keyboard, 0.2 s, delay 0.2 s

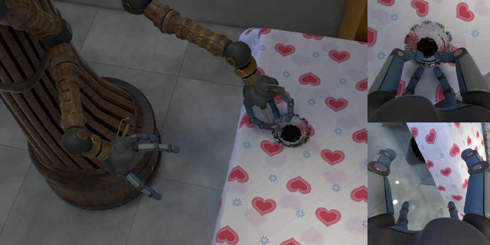R -205 1483 694, 73 68 2, 11 -10 -99, 195, tips 0 -110 179, 109 0 179, 0 109 179, -109 0 179. L 204 1490 846, 46 78 -42, -7 -44 -90, 46, tips 0 33 179, 33 0 179, 0 -33 179, -33 0 179. Camera 2276, -6 87 50, 100 7 0

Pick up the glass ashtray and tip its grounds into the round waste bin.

L> x10 thumb 0 -4 0 index -4 0 0 middle 0 4 0 ring 4 0 0
